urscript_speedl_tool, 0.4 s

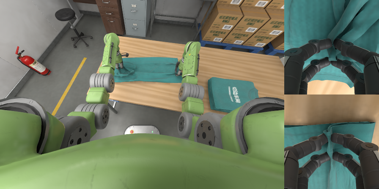R 311 676 498, 0 100 0, 0 0 -100, 0, tips 18 -10 144, 18 6 143, -18 8 144, -18 -9 144. L -190 659 556, 0 100 2, 13 2 -99, 0, tips 18 9 144, 18 -7 143, -18 -8 144, -18 6 144. Base. Head 0 66. Camera 1505, 0 92 40, 100 0 0

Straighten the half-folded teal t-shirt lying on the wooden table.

speedl(in_tool([0.001, -0.005, 0.011, 0.00, 0.00, 0.00]), a=5) # right
rq_move(255) # right
set_thumb([0.000, 0.000, 0.000]) # right
set_index([0.000, 0.000, 0.000]) # right
set_middle([0.000, 0.000, 0.000]) # right
set_ring([0.000, 0.000, 0.000]) # right
speedl(in_tool([0.004, -0.011, 0.019, 0.01, 0.00, -0.01]), a=5) # left
rq_move(255) # left
set_thumb([0.000, 0.000, 0.000]) # left
set_index([0.000, 0.000, 0.000]) # left
set_middle([0.000, 0.000, 0.000]) # left
set_ring([0.000, 0.000, 0.000]) # left
set_base([0.000, 0.000, 0.000])
set_head([0.00, 0.00])
